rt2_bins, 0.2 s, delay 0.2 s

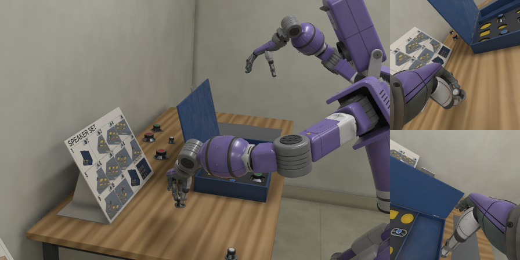R 538 -188 397, 0 0 -100, 100 0 0, 96, tips 15 -12 123, 21 106 124, 4 106 125, -13 107 122. L 524 445 86, 0 0 -100, -82 58 0, 16, tips 15 -32 124, 24 -63 125, 7 -63 125, -10 -42 56. Base. Camera -154 1577 771, 46 -83 -32, -86 -50 4

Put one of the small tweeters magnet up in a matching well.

0 128 128 128 128 128 128 0 128 128 128 128 128 128 128 128 128 128 128 128 127 92 132 127 129 133 251 128 128 128 128 128 128 128 128 128 128 128 128 128 128 128
